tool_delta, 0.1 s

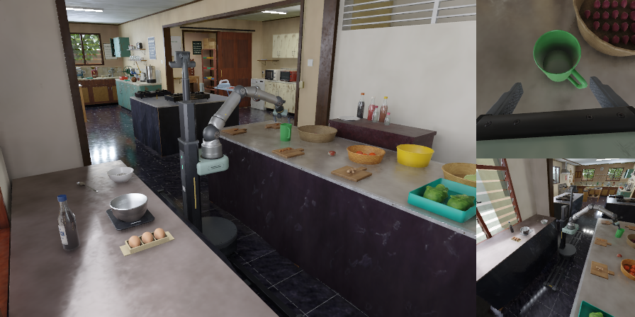R 370 532 2562, 26 83 49, 89 0 -46, 110. Base. Camera 712, 0 32 95, 100 0 0

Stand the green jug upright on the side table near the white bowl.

R503502507 B500500500
